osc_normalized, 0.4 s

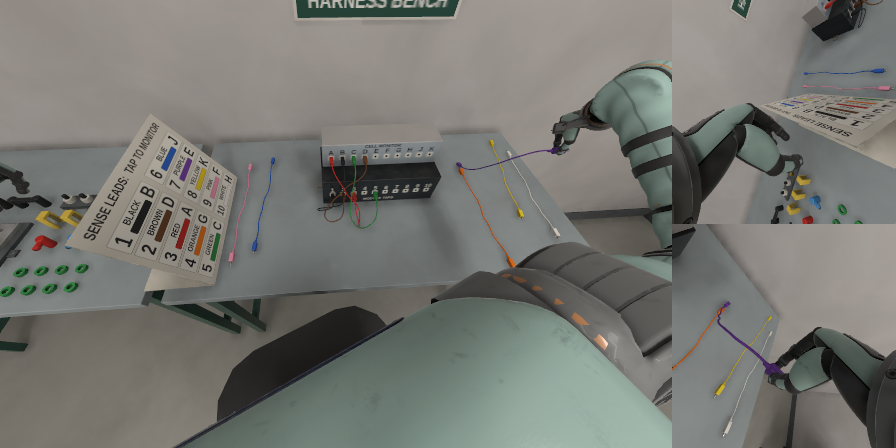R 240 -739 275, -21 -25 -95, 75 -66 1, 2, tips 13 28 104, 16 47 106, 5 38 53. L 499 325 353, 17 18 -97, -72 70 0, 15, tips 13 -20 104, 13 -59 105, 5 -36 62. Base. Head -26 55. Camera 70 -33 627, 49 -25 -83, -44 -90 1

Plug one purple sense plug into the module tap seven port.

[0.085, 0.238, 0.421, -0.083, 0.045, 0.700, 1.00, 0.000, 0.000, 0.000, 0.000, 0.000, 0.000, 0.000, 0.000, 0.000, 0.000, 0.000, 0.000, 0.000, 0.000, 0.000, 0.62, 0.000, 0.000, 0.000, 0.000, 0.000, 0.000, 0.000, 0.000, 0.000, 0.000, 0.000, 0.000, 0.000, 0.000]
